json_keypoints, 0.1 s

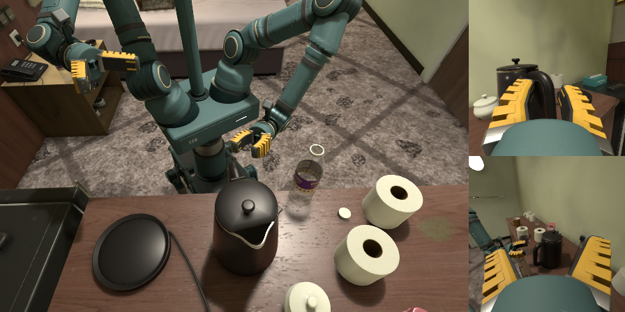R 287 -282 1330, 89 45 -7, 45 -87 19, 87. L 448 -67 1118, 40 -88 25, -87 -45 -22, 40. Camera 795 -311 1622, -53 32 -78, 54 84 -2
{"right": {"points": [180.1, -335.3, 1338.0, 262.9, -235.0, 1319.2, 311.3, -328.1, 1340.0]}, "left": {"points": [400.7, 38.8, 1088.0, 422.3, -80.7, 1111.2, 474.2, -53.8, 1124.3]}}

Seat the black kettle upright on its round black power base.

{"right": {"points": [180.3, -335.6, 1337.8, 263.0, -235.2, 1319.1, 311.5, -328.3, 1339.9]}, "left": {"points": [395.0, 5.8, 1060.1, 428.6, -109.8, 1088.0, 476.2, -77.6, 1101.5]}}
